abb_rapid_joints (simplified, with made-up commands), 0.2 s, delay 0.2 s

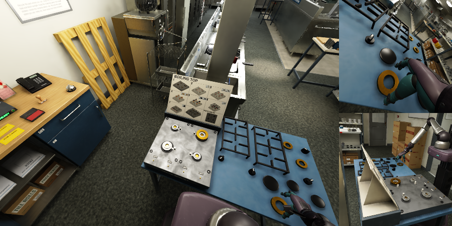R joints 101 70 38 107 -45 -1 -34, 316 -357 45, 0 1 -100, 99 -17 0, 95, tips 15 -8 124, 23 102 126, 6 102 125, -10 40 66, -21 39 60. Torso joints 822. Base. Camera 13 178 886, 62 23 -75, 35 -94 0
MoveAbsJ [100.8,70.1,37.9,107.5,-44.6,-1.2,-34.1], v10, fine, tool0;
g_MoveTo 95.4;
Set_thumb [15.1,-8.2,124.2];
Set_index [23.5,102.2,125.5];
Set_middle [6.2,102.3,125.5];
Set_ring [-10.0,40.1,65.8];
Set_little [-21.4,38.7,59.5];
Set_torso [822.2];
Set_base [0.0,0.0,0.0];

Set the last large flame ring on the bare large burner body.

MoveAbsJ [100.2,70.6,37.1,107.1,-44.7,-2.1,-34.3], v20, fine, tool0;
g_MoveTo 95.3;
Set_thumb [15.1,-8.3,124.5];
Set_index [23.5,102.1,125.5];
Set_middle [6.2,102.1,125.5];
Set_ring [-10.0,40.2,65.6];
Set_little [-20.9,38.8,59.3];
